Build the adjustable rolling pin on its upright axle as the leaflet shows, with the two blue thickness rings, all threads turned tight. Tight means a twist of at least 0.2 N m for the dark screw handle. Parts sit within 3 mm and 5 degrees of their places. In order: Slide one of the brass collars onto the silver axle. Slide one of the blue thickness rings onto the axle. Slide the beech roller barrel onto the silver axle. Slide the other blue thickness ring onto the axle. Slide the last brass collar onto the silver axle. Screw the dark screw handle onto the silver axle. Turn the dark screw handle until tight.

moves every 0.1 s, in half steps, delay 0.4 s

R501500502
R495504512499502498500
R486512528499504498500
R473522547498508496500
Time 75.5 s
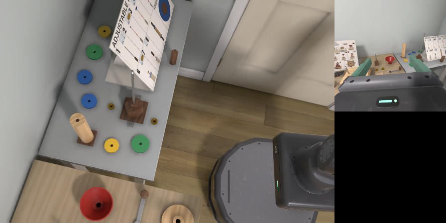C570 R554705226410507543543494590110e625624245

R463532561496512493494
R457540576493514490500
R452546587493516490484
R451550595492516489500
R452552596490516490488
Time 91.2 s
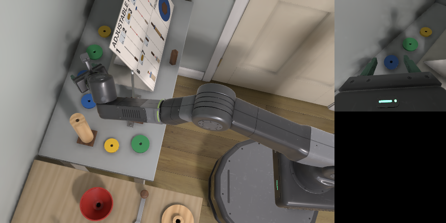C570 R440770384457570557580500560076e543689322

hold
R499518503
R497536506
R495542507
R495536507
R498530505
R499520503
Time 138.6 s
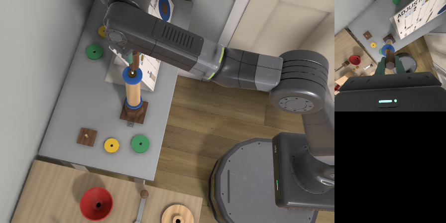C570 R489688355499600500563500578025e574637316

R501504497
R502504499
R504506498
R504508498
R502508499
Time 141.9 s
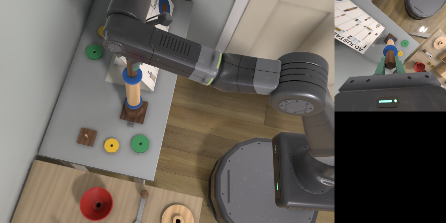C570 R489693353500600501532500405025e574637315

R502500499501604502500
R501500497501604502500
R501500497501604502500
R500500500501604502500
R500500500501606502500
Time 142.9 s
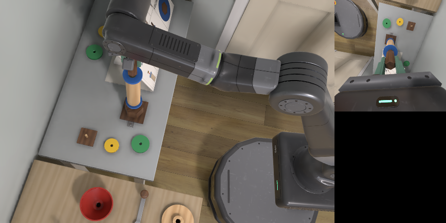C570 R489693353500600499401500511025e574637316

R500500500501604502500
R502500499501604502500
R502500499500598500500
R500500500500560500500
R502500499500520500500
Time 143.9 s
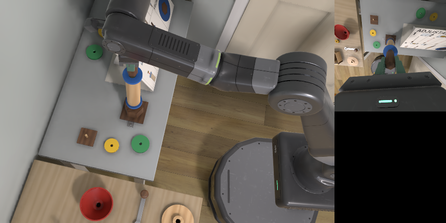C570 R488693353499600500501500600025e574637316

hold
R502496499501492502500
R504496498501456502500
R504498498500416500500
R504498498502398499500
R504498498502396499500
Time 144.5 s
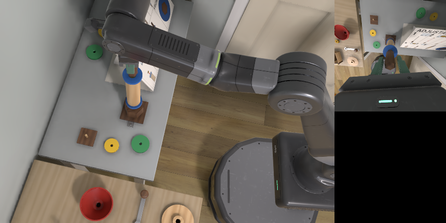C570 R488694353499600500500500600039e574637316

R503498496500394500500
R504498498500394500500
R504498500500396500500
R504498500500396500500
R502498499500396500500
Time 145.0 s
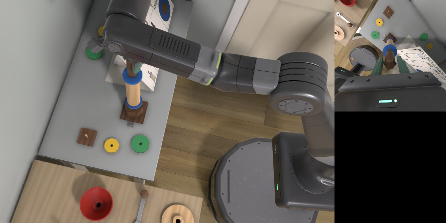C570 R489693353500600500427500568039e574637315

R502498499500394500500
R502500499500394500500
R503500501500396500500
R502498499501396502500
R502498499501396502500
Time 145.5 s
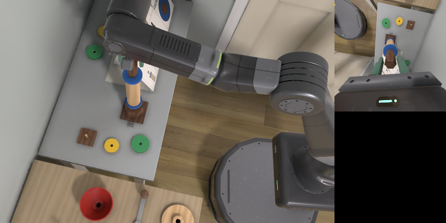C570 R489693353500600500407500464039e574637316

R504498498502394499500
R502498499502394499500
R502498499500396500500
R502498499500396500500
R502498499500396500500
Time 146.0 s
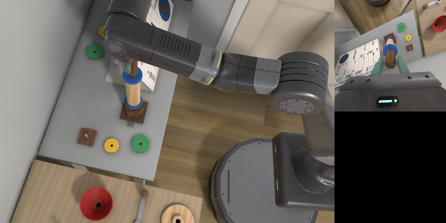C570 R489693353500600500480500402039e574637316

R501498497500394500500
R502498499501394502500
R502500499501396502500
R504498498502396499500
R504498498502396499500
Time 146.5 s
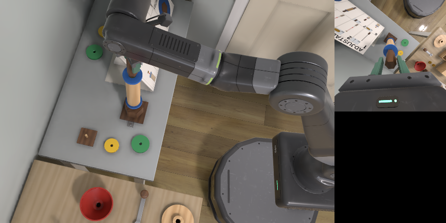C570 R489693353500600500565500424039e574637316

R502498499500396500500
R502498499500402500461
R502498499500438500500
hold
hold
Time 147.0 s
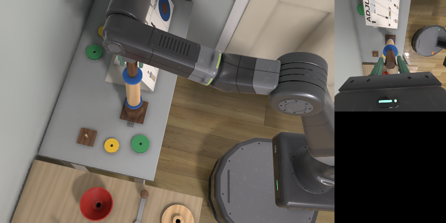C570 R489693353500600500599500514039e574637316

hold
hold
hold
hold
hold
hold
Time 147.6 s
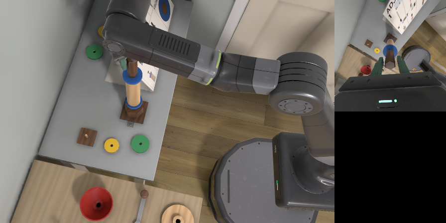C570 R489693353500600500587500549039e574637316

R502500499500506500500
R502500499500544500500
R502500499500586500500
R504500498501602502500
R502500499501604502500
R502500499500604500500
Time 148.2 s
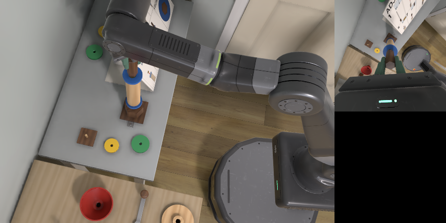C570 R489693353500600500590500543025e574637316

R500500500500604500500
R502500499501606502500
R502500499501606502500
R502500499501604502500
R502500499501604502500
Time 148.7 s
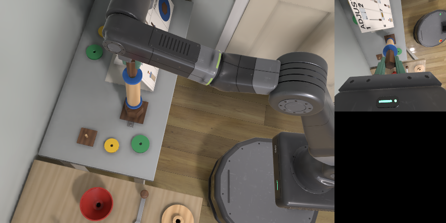C570 R489693353500600500587500450025e573637316

R502500499501606502500
R500500500501606502500
R500500500501604502500
R500500500501604502500
R502500499501606502500
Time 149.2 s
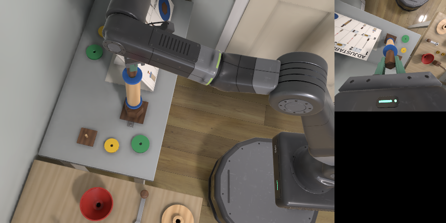C570 R489693353500600500504500400025e574637316

R502500499501606502500
R503500501501604502500
R501500502501604502500
R501500502500606500500
R502500499500606500500
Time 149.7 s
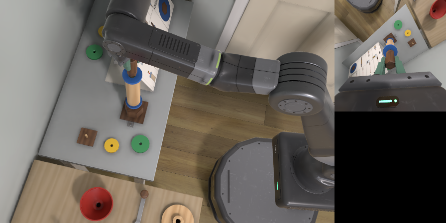C570 R489693353500600500417500444025e574637316

R502500499503604501500
R502500499502604499500
R503500501500606500500
R503500501500606500500
R504500498500604500500
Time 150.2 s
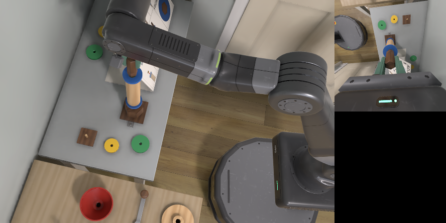C570 R489694353500600500408500540025e574637316

R502500499500598500500
R502500499500560500500
R502500499500520500500
hold
hold
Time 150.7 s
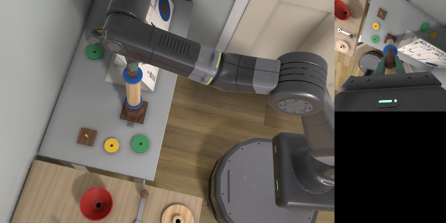C570 R489694353500600500492500600025e574637316

R504500498500500500514
hold
hold
R502500499
hold
hold
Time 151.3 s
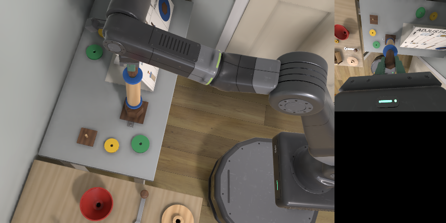C570 R489694353500600500502500600025e574637316

R504496498500492500500
R504496498501454502500
R502498499501414502500
R502498499502398499500
R502498499502396499500
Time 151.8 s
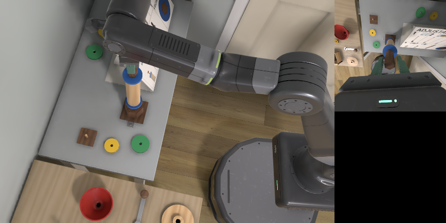C570 R489694353500600500499500600039e574637316

R501498497500396500500
R504498498500396500500
R502500499500394500500
R502498499500394500500
R502498499500396500500
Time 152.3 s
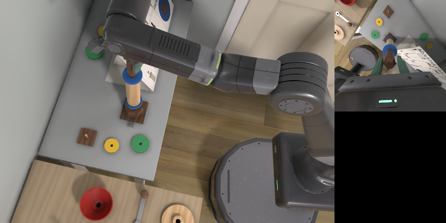C570 R489694353500600500420500560039e574637315

R504498498500396500500
R504498498500396500500
R502498499500396500500
R502498499502394499500
R502500499502394499500
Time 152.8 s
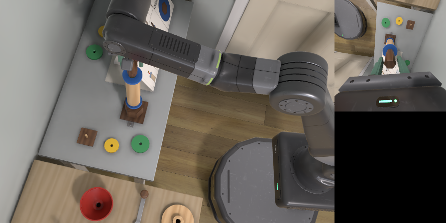C570 R489694353500600500407500465039e574637316

R502500499500396500500
R502498499500396500500
R504498498500394500500
R504498498500394500500
R502498499501396502500
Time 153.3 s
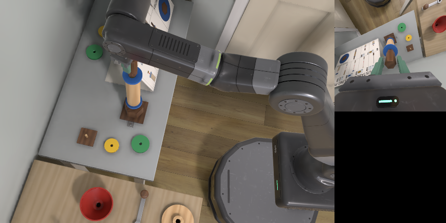C570 R489694353500600500470500404039e574637316

R502498499501396502500
R502498499500396500500
R502498499502396499500
R502498499502394499500
R503498496500394500500
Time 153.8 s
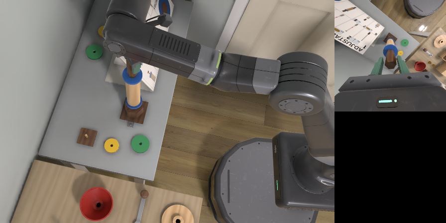C570 R489694353499600500565500424039e574637316

R502500499500396500500
R502498499500404500461
R502498499500440500500
R504498498501478502500
hold
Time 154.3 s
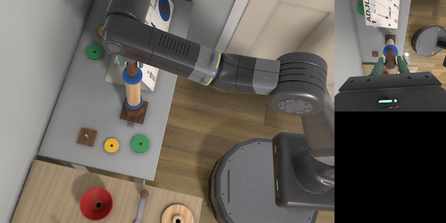C570 R489694353500600500599500514039e574637316

hold
R502498499
R502498499500508500500
R502498499500546500500
R502498499500586500500
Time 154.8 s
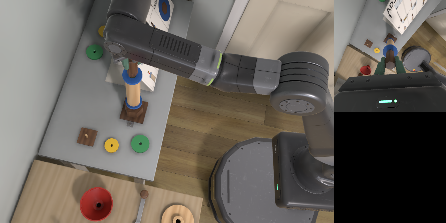C570 R489694353500600500587500549025e574636315

R502498499498602501500
R502498499498604501500
R502498499500604500500
R501498497500604500500
R502498499499606503500
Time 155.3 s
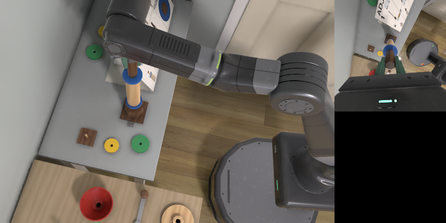C570 R489694353500600500600500507025e574637316

R502498499499606503500
R502498499499604503500
R501498497501604502500
R501498497501606502500
R500498500501606502500
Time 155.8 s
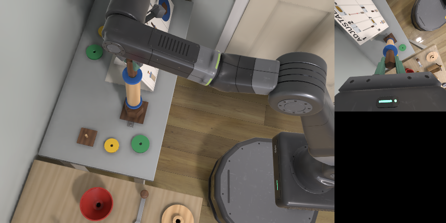C570 R489694353500600500560500420025e574637316

R501498502501604502500
R501498502501604502500
R502498499501606502500
R502498499501606502500
R502498499503604501500
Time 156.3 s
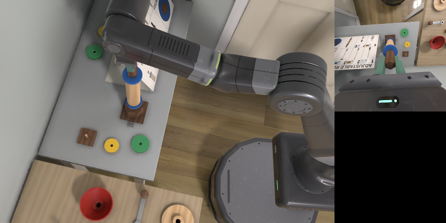C570 R489694353501600500464500407025e573637316

R502498499503604501500
R502498499503606501500
R503498501503606501500
R503498501503604501500
R503498501503604501500
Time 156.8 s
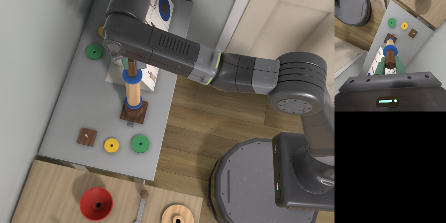C570 R489694353500600499402500480025e574637316

R503498501502604499500
R502498499502606499500
R502498499502606499500
R502498499502598499500
R504498500500560500500
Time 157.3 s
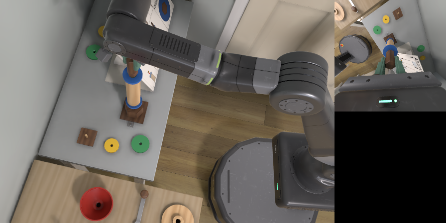C570 R489694353500600499431500572025e574637316

R504498500500520500500
hold
hold
R502498499502500499514
hold
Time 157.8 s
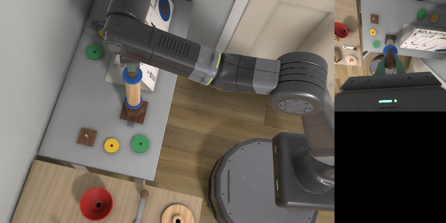C570 R489694353499600500501500600025e574637316

hold
hold
hold
hold
R501500497500476500500
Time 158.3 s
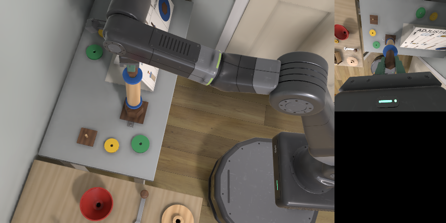C570 R489694353500600500501500600031e574637316

R504500498500432500500
R504498498500404500500
R502496499500396500500
R502498499500396500500
R502500499500396500500
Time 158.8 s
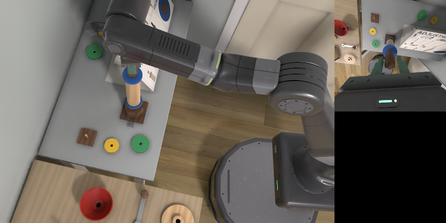C570 R489694353500600500477500597039e574637316

R502498499500394500500
R502498499500394500500
R504498498500396500500
R504498498500396500500
R502498499500396500500
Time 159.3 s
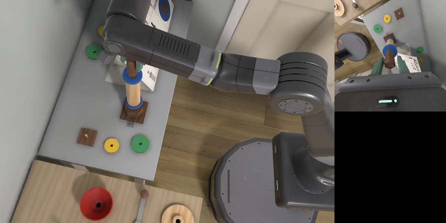C570 R489694353500600500403500523039e574637316

R502498499500396500500
R502500499501394502500
R502498499501394502500
R504498498502396499500
R502498499502396499500
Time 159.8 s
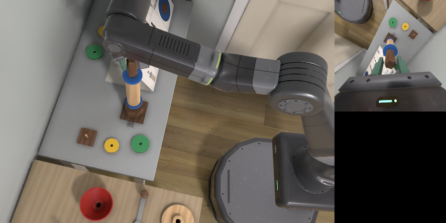C570 R489694353500600500421500438039e574637316

R502498499500394500500
R502498499500394500500
R504498498500396500500
R503498496500396500500
R502498499500396500500
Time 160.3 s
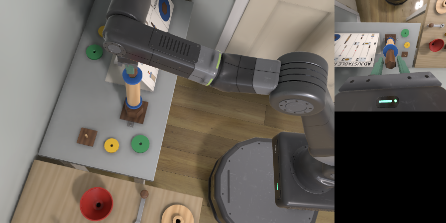C570 R489694353500600500511500401039e574637316

R502498499503396501500
R502500499503394501500
R504498498500394500500
R502498499500396500500
R502498499500396500500
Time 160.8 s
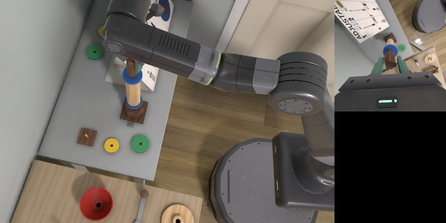C570 R489694353500600500589500455039e574637316

R502498499500418500461
R502498499500462500500
hold
hold
hold
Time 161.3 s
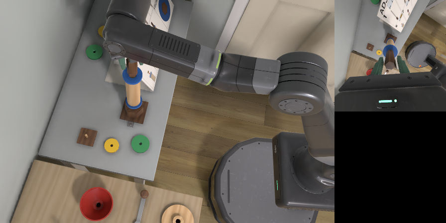C570 R489694353500600500589500546039e574637316

hold
R504498498500524500500
R504500498500566500500
R502500499500596500500
R502500499500604500500
R502500499500604500500
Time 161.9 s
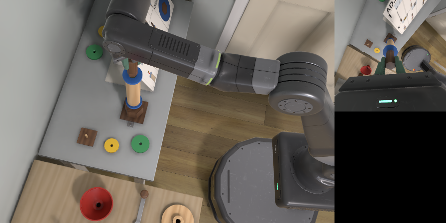C570 R489694353500600500588500547025e574637316

R502500499500604500500
R502500499500606500500
R502500499501606502500
R502500499501604502500
R502500499501604502500
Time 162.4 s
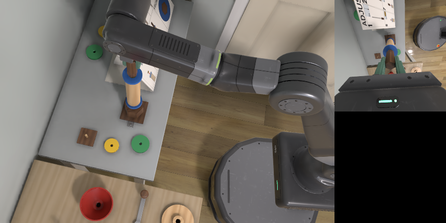C570 R489694353500600500591500459025e574637316

R500500500501606502500
R500500500501606502500
R500500500501604502500
R502500499501604502500
R502500499501606502500
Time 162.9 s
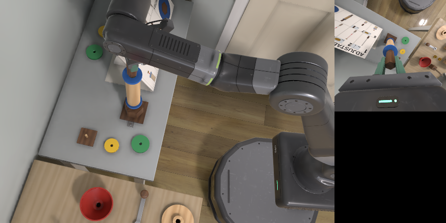C570 R489694353500600500514500401025e574637316

R500500500501606502500
R500500500501604502500
R503500501501604502500
R503500501501606502500
R503500501501606502500
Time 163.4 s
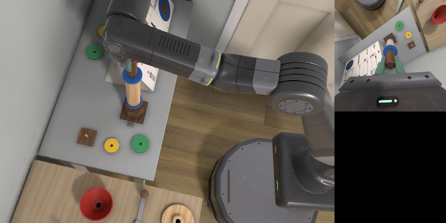C570 R489694353500600500418500443025e574637316

R500500500500604500500
R500500500500604500500
R502500499501606502500
R504500498501606502500
R502500499500604500500
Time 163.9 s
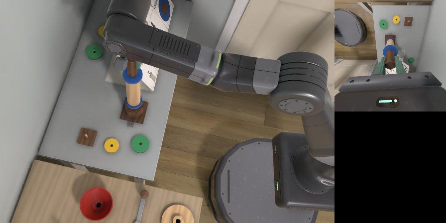C570 R489694353500600500405500530025e574637316

R502500499500604500500
R502500499500582500500
R502500499500538500500
hold
hold
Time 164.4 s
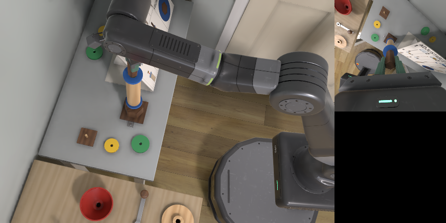C570 R489694353500600500474500597025e574637316

R504500498501500502514
hold
hold
R500500500500500500500
hold
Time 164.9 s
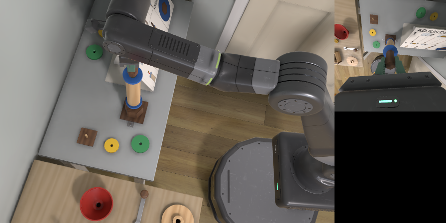C570 R489694353500600500501500600025e574637316

hold
R504496498500492500500
R504498498500456500500
R502498499501416502500
R502498499501398502500
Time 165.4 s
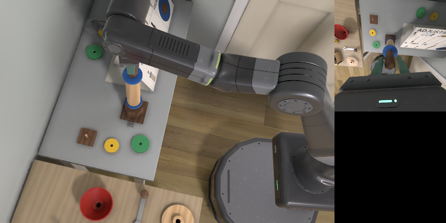C570 R488695353500600500501500600039e574637316

R502498499502394499500
R502498499502394499500
R502498499500396500500
R504498498500396500500
R504498498500396500500
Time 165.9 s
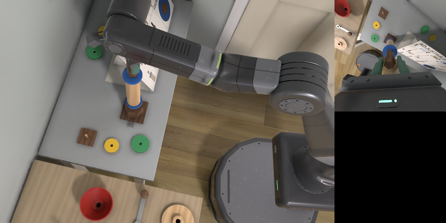C570 R489694353500600500433500575039e574637316

R502498499500394500500
R502498499500394500500
R502500499500396500500
R504498498500396500500
R502498499502396499500
